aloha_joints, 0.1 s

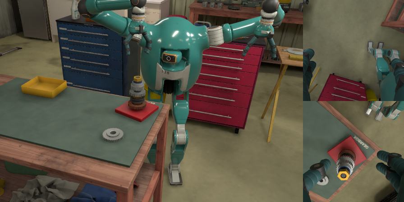R joints 134 81 -79 116 -55 100 132, 366 -204 284, 0 0 -100, -42 91 0, 79, tips 0 -49 146, 12 48 147, -12 48 147. L joints 112 112 -63 115 -60 110 -55, 324 404 280, 0 0 -100, 0 -100 0, 126, tips 0 75 145, 12 -74 147, -12 -74 147. Torso joints 440. Base. Camera 1629 -162 698, -88 2 -48, 1 100 4
[1.956, 1.963, -1.091, 2.009, -1.054, 1.926, -0.957, 1.00, 0.000, 0.075, 0.145, 0.012, -0.074, 0.147, -0.012, -0.074, 0.147, 2.338, 1.419, -1.384, 2.027, -0.961, 1.741, 2.298, 0.63, 0.000, -0.049, 0.146, 0.012, 0.048, 0.147, -0.012, 0.048, 0.147, 0.440, 0.000, 0.000, 0.000]

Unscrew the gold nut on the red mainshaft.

[1.955, 1.951, -1.092, 2.002, -1.053, 1.931, -0.953, 1.00, 0.000, 0.075, 0.145, 0.012, -0.074, 0.147, -0.012, -0.074, 0.147, 2.334, 1.420, -1.386, 2.021, -0.965, 1.741, 2.291, 0.62, 0.000, -0.049, 0.145, 0.012, 0.048, 0.147, -0.012, 0.048, 0.147, 0.440, 0.021, -0.007, 0.001]
